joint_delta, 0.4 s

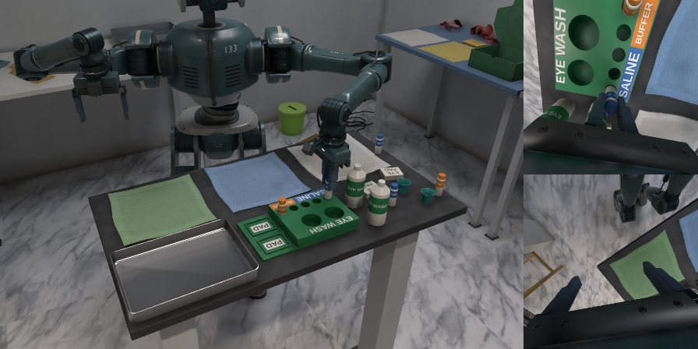R joints 103 79 -73 132 -67 109 -122, 289 -301 1025, 0 1 -100, 0 100 1, 110. L joints 95 58 -98 98 -88 86 -30, 475 307 886, 0 1 -100, -94 -35 0, 21. Torso joints 327. Base. Camera 1494 45 1575, -84 6 -54, 8 100 -1

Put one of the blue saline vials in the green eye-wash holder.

L490500497500493489501495 B500500500
